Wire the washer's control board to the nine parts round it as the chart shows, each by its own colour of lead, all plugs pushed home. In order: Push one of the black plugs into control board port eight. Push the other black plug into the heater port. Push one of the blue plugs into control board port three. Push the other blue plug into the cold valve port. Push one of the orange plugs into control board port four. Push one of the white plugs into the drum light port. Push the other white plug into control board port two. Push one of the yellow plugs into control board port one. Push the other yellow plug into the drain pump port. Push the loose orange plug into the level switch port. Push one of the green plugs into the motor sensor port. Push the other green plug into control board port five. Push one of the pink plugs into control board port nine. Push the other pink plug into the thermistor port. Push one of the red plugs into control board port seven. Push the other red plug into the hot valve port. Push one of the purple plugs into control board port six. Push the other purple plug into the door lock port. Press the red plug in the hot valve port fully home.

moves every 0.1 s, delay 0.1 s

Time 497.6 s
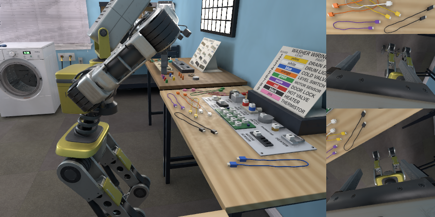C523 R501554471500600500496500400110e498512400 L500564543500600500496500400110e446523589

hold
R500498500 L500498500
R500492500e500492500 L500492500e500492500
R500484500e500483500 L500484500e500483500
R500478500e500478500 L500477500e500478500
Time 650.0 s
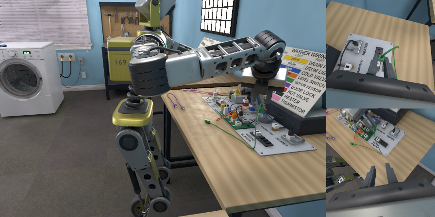C523 R577565415527581551589500454028e494532367 L605600472516575435402503480017e556564567

L500539502
L500518502500500500500
hold
L501500501
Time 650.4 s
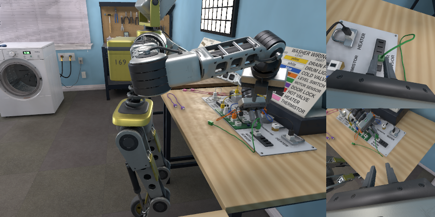C523 R577565415527581551589500454028e494532367 L606617472513574434402500481017e553571564

hold
hold
L500502500
L500504499
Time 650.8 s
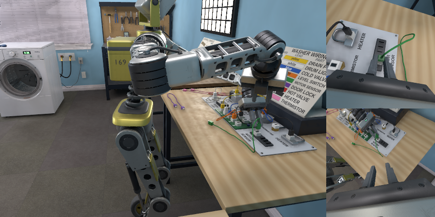C523 R577565415527581551589500454028e494532367 L606617473513574434402500481017e553571564

L500505499
L500506500
L500507500
L500509499501500500500
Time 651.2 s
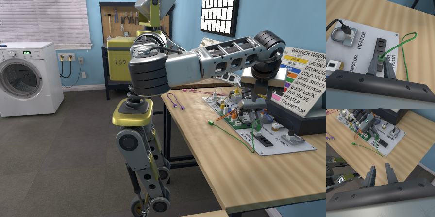C523 R577565415527581551589500454028e494532367 L606619472513574434402500481017e552572563

L500514498503500500500
L501517497
L501516497502500501500
L501509498
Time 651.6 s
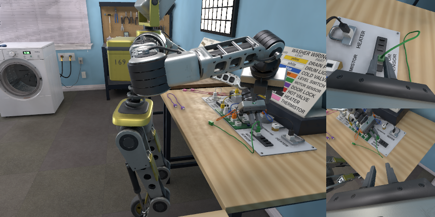C523 R577565415527581551589500454028e494532367 L606621472513575435402500481017e552572562

L500505500500500500500
L500500501499500500500
L500499501
hold
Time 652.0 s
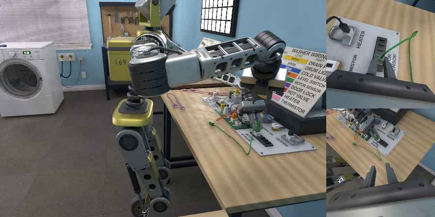C523 R577565415527581551589500454028e494532367 L606621472513574434402500481017e552572563

hold
hold
L500499501500500500511
hold
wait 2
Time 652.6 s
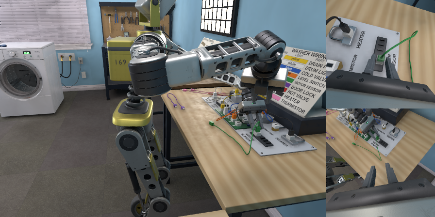C523 R577565415527581551589500454028e494532367 L606620472513574435402500481028e552572563

hold
hold
R499502505504508508500 L498490508511500502500
R498504512508517517500 L496480517522500504500
R497506521509522523500 L497478518527500505500
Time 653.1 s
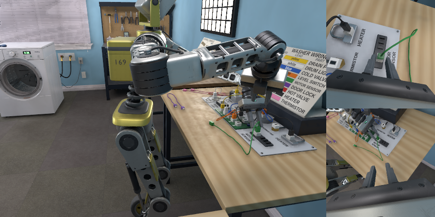C523 R577565417525581553584509446028e495532367 L606617475511581443402500481028e553570563

R495508530510524526500 L497480515526500506500
R494511537509524526500 L499466509516500504500
R493513541508524526500 L499451505e509470501
R492513545507523526500 L498444508500499499500
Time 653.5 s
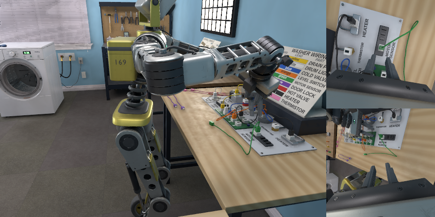C523 R575570431513581557550544426028e502532368 L605604480506595469402500481028e560556557

R492513546506523526500e525498508 L497445514498498499500
R492514547505522526500e528496510 L494452525497497499500
R492515547504522525500 L491460536496496499500
R492516548503522525500 L489469544495496499500
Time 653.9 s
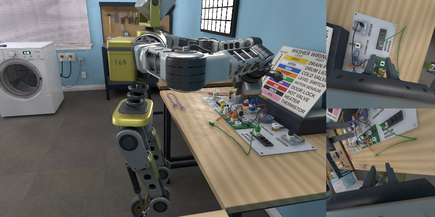C523 R571576451501579561502561421028e513531371 L602582489509594466403501477028e561545566

R492517548503521525500 L488477549495497499500
R492518547502520526500 L488484552496497499500
R492519546501520526500e533501522 L487488554496497499500
R493520544500521527500 L487490555496497499500
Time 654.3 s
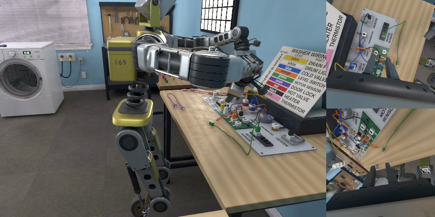C523 R567584472490576565454554429028e527532379 L597572510514591460404502471028e554544587

R494522542499521527500 L487491555496497499500e464496545
R494527539498520527500 L487493555497497500500
R494531535498520527500 L487494555496498500500
R496538527498519526500 L486495555496498499500
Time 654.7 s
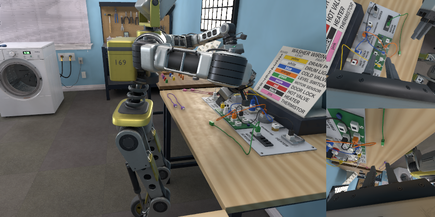C523 R564594490480571567418526448028e541535391 L591568535517588456406502467028e538543607

R497544519497516523500 L486496554496497499500
R498545510498509513500e509525518 L487496553496497499500
R499541504e504521512 L488496553496497499500
R500524501 L489496548495496499500
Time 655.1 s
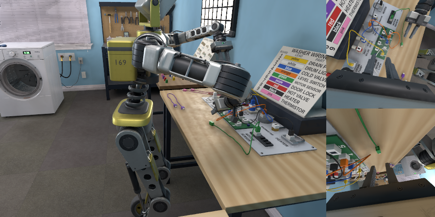C523 R563613498474567569406500465028e547545400 L585566559521585451407501463028e517540621

R500508499 L490497539495496499500
R501500499500500500500 L495498522
L499500507
hold
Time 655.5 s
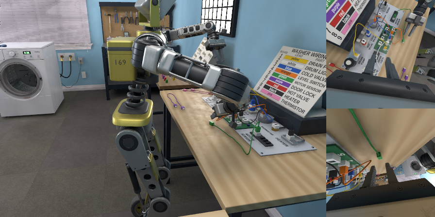C523 R563617498474567569406500465028e548549402 L581565572524581447409501459028e502536625

hold
hold
hold
R498512507500496500500
R495523514500493500500 L500500500499500500500
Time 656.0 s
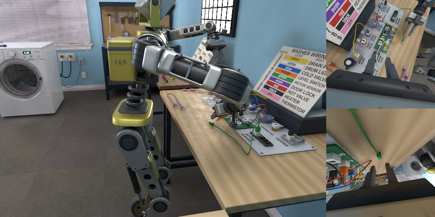C523 R563618498473567569407500464028e548549402 L582565572524582448409500459028e502536625

R494525514500495500500 L500500500
R496520510
R498513505
R499507502
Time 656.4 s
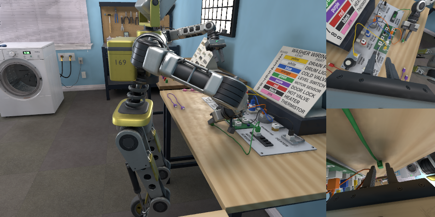C523 R561627503469567568409500458028e549556409 L582565572524581447409500459028e502536625

hold
hold
R500500500500500500472
hold
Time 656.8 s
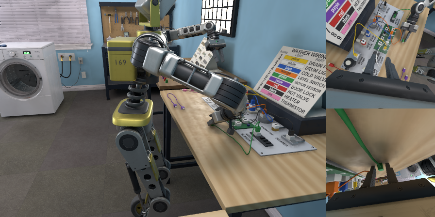C523 R561629503469567568409500458027e549558410 L582565572524581447409500459028e502536625

hold
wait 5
R501499501
hold
hold
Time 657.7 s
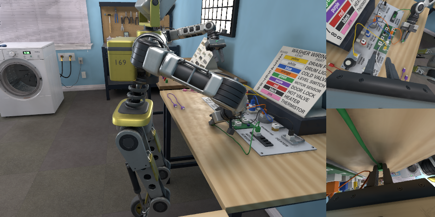C523 R561628504469567568409500458013e549558410 L582565572524581447409500459028e502536625

hold
R500481500
R500461500500499499500e504472491
R501449499499498495500e505461490
R501446499498497491500e503457490
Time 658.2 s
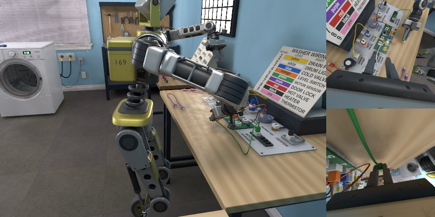C523 R561620504469567568409501458013e550552408 L582565572524581447409500459028e502535625

R503445499498494485500e501453492
R507447499497492480500
R511454498494490475500
R515462497492488472500
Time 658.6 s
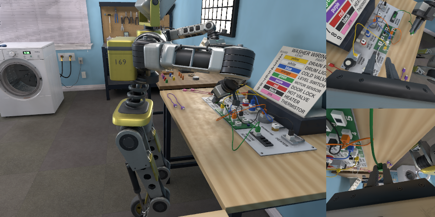C523 R563596503480575563415519451013e551531404 L582565572524581447409500459028e502535625

R519472496491486470500
R522481495489485470500e496462513
R525489495487484470500
R525493495485484470500
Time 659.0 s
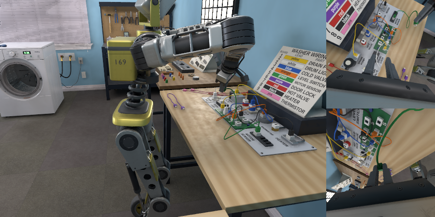C523 R571583501505586550442544431013e549513408 L582565572524581447409500459028e502535625

R525499495484484472500
R525504494483484473500
R525510495481485473500
R523516495480485474500
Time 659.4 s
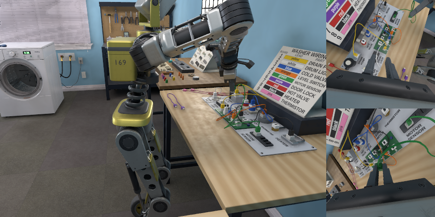C523 R582582499533588534482541411013e549503417 L582565572524581447409500459028e502536625

R519526496479486476500e511503536
R515537496479488479500e514514539
R511547498483490484500e519538527
R506553499489493489500e520562508
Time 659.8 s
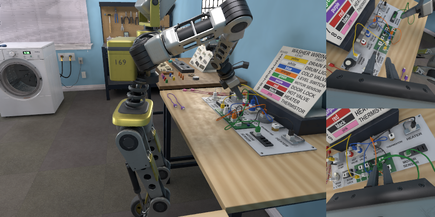C523 R590594497559579517512512402013e554504432 L582565572524581447409500459028e502536625

R502551499495497494500e514567497
R500544499e507557494
R499526500e502533495 Le500499500
R499510499500500500500e500511499
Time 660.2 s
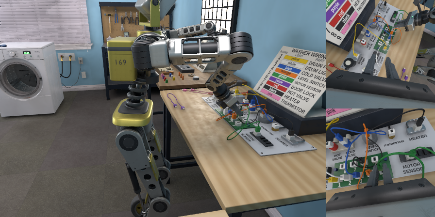C523 R592615497566574513519500402013e560530433 L582565572524581447409500459028e502535625

R499502499e500502499
Re500501498
hold
hold
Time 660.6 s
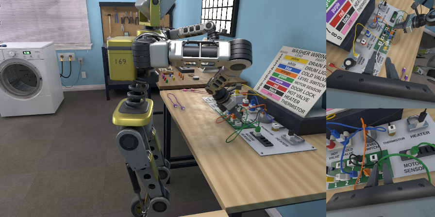C523 R592617497566574513519500402013e560533432 L582565572524581447409500459028e502535625

R500503500
R499506500
R499507499
R500506499
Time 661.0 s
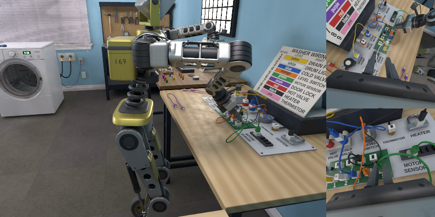C523 R592618497566574513519500402013e560534432 L582565572524581447409500459028e502535625

R501507500499500501500
R502509500e500508501
R502513500500500502500e499514496
R504516500500500503500e499514497
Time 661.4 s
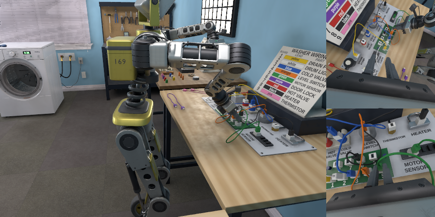C523 R592620497566574513519499402013e560536432 L581565572524581447409500459028e502535625

R504513500e499511499
R503509500
R501504499
R500500499500500500500
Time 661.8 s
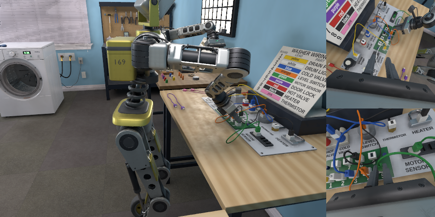C523 R592621497565575513519500402013e560539431 L581564572524581447409500459028e502535625

R499499499
hold
hold
hold
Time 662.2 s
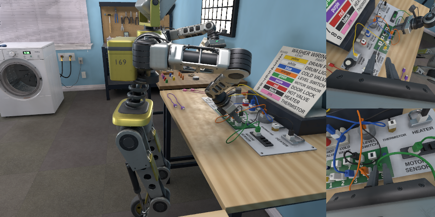C523 R592621497565575513520500402013e560539430 L582565572524581447409500459028e502535625

R500498499500501500515
hold
R499499500
hold
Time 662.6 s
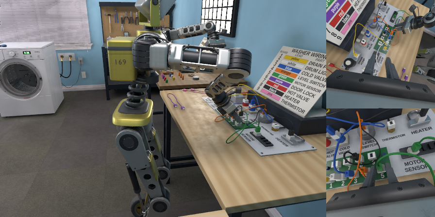C523 R592621497565575513519500402028e560539430 L582565572524581447409500459028e502535625

hold
hold
R485483498 L497502505503497510500
R471466495499499500500e500477491 L494505510505494520500
R473461492499497500500 L492508515505492525500
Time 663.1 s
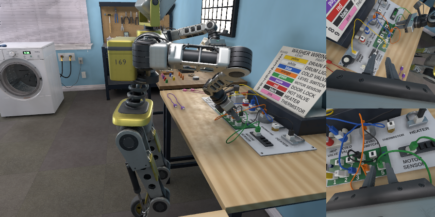C523 R587616496565575513519500402028e559538429 L581565574517585450411492456028e504536625

R482463490499495502500e495466482 L488510520504490529500
R488461483498492503500 L485512525506487530500
R491458474497489504500 L483514528509485529500
R493460466497487504500 L481517532512483525500
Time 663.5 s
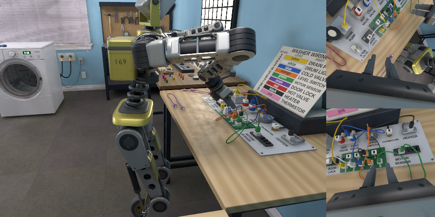C523 R580599490562577517529499404028e557523421 L575570583487589457430461440028e513539622

R495463461497487504500e460461445 L479519536516481521500
R497467457498487503500 L476520540520482515500
R497470454498487503500e445491440 L475521542523484509500
R498473452499487503500e442514441 L474522542523488504500
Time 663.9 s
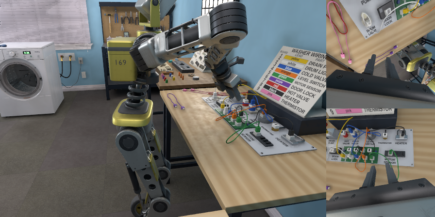C523 R578583472553580526547497412028e540508397 L565579600472592474462464415028e511539623

R499476451499487502500e440526447 L474524543522493502500
R500479449499487502500e441528458 L474526544520499505500
R499482448499487502500e445525470 L475528544517504509500
R500484448500487501500 L477529541513506514500
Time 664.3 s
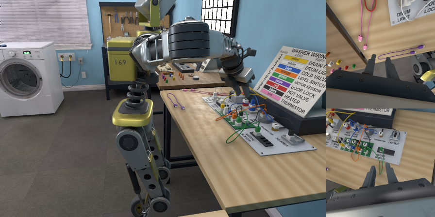C523 R577573450545582535564498423028e515516374 L554590619466594502470491405028e501536625

R500486447500486501500 L479531537510505519500
R501487447500485501500 L483536530510503520500
R501490449501484501500 L487540522510500518500
R500493455501484500500 L492541513507499512500e521517492
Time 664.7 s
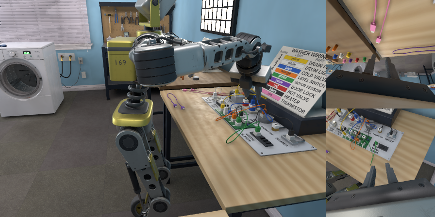C523 R577566428535582544579499439028e497527367 L545604634443580518467497406028e505541624

R500495464501485500500 L497539505504500505500
R500497479501490500500 L500523501
L500508499
hold
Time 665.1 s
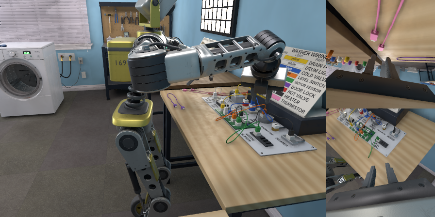C523 R577564415527581552589500454028e494530367 L543617636436574522467500405028e512547622

hold
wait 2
R500500499
R501501499
hold
